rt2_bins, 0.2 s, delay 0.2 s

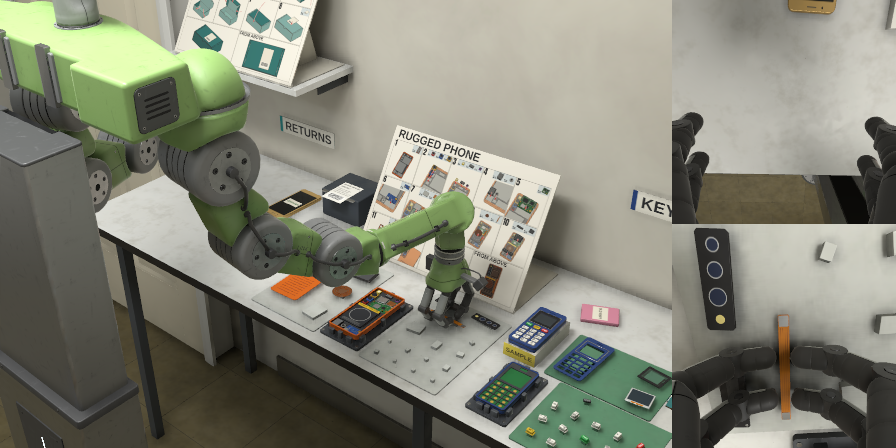R 585 -278 5, -1 0 -100, -100 3 1, 10, tips 18 -13 131, 18 13 130, -18 13 130, -18 -12 131. L 532 356 164, 0 0 -100, 0 -100 0, 126, tips 18 74 147, 18 -74 147, -18 -74 147, -18 74 147. Base. Camera -617 -1088 1077, 63 59 -50, 66 -75 -3

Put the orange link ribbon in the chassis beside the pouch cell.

0 128 128 128 128 128 128 255 128 128 128 128 127 128 128 128 128 128 129 128 128 128 128 128 128 128 0 128 128 128 128 128 128 128 128 128 128 128 128 128 128 128
